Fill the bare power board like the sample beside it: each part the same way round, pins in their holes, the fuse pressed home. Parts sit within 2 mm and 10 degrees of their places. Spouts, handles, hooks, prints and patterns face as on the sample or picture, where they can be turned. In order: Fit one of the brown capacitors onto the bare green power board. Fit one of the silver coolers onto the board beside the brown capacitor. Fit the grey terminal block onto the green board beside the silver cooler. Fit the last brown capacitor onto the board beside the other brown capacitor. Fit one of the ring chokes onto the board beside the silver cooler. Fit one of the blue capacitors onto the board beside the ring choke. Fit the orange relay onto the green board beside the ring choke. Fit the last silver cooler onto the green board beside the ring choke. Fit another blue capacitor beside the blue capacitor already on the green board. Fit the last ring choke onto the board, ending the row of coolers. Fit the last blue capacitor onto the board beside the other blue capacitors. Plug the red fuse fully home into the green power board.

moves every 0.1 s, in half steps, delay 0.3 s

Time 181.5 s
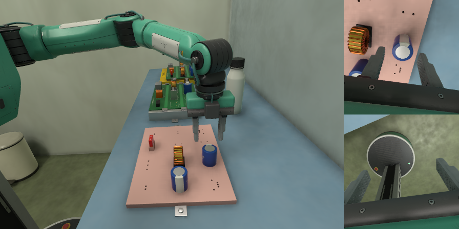C528 R420528293501600501483501401110e387491209 L520579354499600501600501500054e463509427

hold
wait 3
L498498504
hold
L498498504
hold
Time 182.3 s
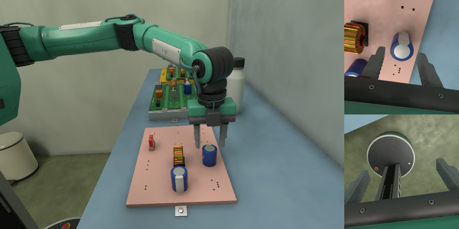C528 R419527293501600501483501401110e387491209 L520582353500600501600500500054e463511424

hold
L498512502
L498528502
L498538502
L498538502
L498532502
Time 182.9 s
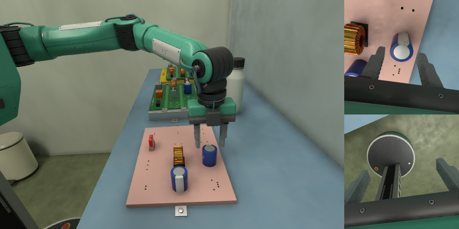C528 R419527293501600501483501401110e387491209 L520583353500600501600500500054e463512425

L498524502
L498516502
L498508502
L498504500
hold
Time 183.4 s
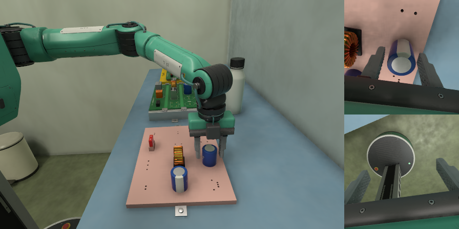C528 R420527293501600501483501401110e387491209 L520592353500600501600500500054e463517424

L496498502500498500460
L498496502500498500460
L498496502500500500460
L498498502500500500490
L496490502500500500490
